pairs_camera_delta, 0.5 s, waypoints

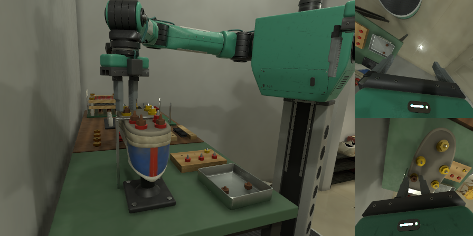R -129 -31 552, -4 98 21, 65 -13 75, 28. L 348 -82 391, -3 98 22, 69 18 -70, 110. Camera 286, 4 -98 -21

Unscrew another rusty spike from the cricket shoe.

R: position x=+0 y=+4 z=+3 rotation rx=+0.1 ry=-0.5 rz=-0.1 grip=-28 | L: position x=+0 y=+0 z=+0
